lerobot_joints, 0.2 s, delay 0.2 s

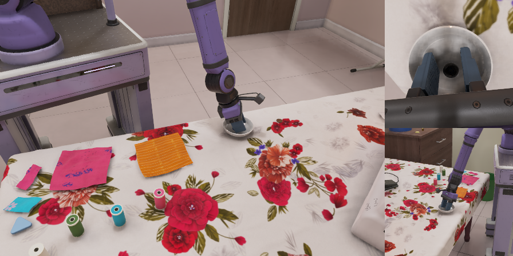R joints -61 70 -12 94 137 12 51, 652 476 30, 25 34 -91, 79 -61 -1, 33. Camera 1219 -45 639, -67 39 -64, 50 87 0
{"j1.pos": -61.1, "j2.pos": 69.9, "j3.pos": -11.8, "j4.pos": 94.2, "j5.pos": 137.2, "j6.pos": 12.4, "j7.pos": 51.1, "grip.pos": 35}

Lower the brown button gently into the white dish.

{"j1.pos": -60.9, "j2.pos": 69.4, "j3.pos": -11.5, "j4.pos": 94.4, "j5.pos": 136.8, "j6.pos": 11.9, "j7.pos": 51.2, "grip.pos": 40}
